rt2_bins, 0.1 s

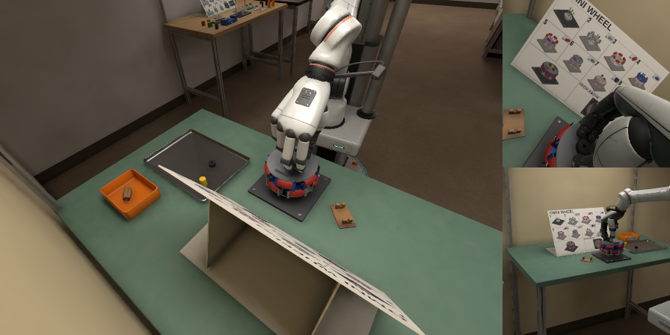R 623 90 125, -2 -1 -100, 100 -9 -2, 28, tips 21 42 177, 33 90 178, 9 91 178, -14 57 93, -31 56 83. Camera 1068 231 555, -59 -40 -71, -52 85 -5

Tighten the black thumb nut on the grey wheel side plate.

0 128 127 128 129 129 149 204 128 128 128 128 128 128 128 128 128 128 128 128 128 127 129
